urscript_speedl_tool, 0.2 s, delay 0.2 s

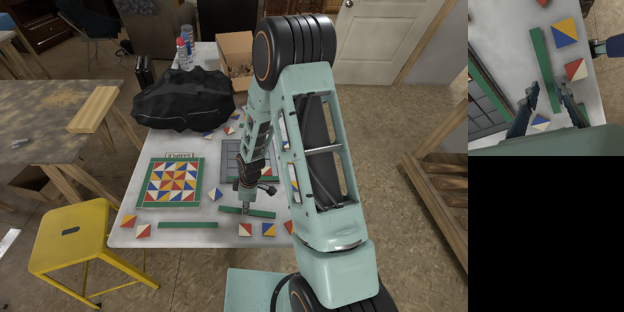R 48 753 374, 0 100 0, -13 0 -99, 37. Base. Camera 800, 0 77 64, 100 0 0

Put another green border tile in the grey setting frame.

speedl(in_tool([0.005, 0.009, 0.045, 0.00, 0.00, 0.00]), a=5)
rq_move(187)
set_base([0.000, 0.000, 0.00])
